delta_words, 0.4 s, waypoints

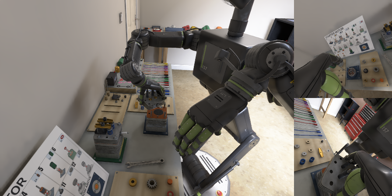R 28 477 700, 6 100 7, 83 -9 56, 96, tips 15 -9 124, 20 106 124, 4 103 126, -13 104 122, -28 97 106. L 133 312 291, 0 100 0, 94 0 34, 96, tips 15 12 123, 21 -106 124, 4 -106 125, -13 -107 122, -28 -104 102. Base. Camera 652, 1 56 83, 100 -2 0

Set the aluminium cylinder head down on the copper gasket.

R right 19 down 1 near 1 ccw 17 close 13t501567493i499461504m501475499r500490501l500500500 L down 1 away 1 tipaway 0 B500500500
